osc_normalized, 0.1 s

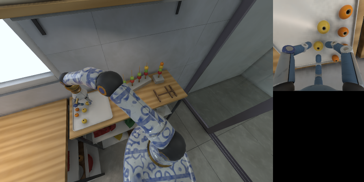R 419 479 43, 1 0 -100, 50 87 1, 44, tips 0 -30 146, 26 15 146, -26 15 147. Base. Camera 13 144 698, 58 -6 -81, -10 -99 0

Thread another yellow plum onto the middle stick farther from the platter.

[0.001, 0.001, -0.016, 0.000, 0.000, 0.000, 0.49, 0.000, 0.009, 0.000, -0.009, -0.004, 0.000, 0.009, -0.005, 0.000, 0.000, 0.000, 0.000]
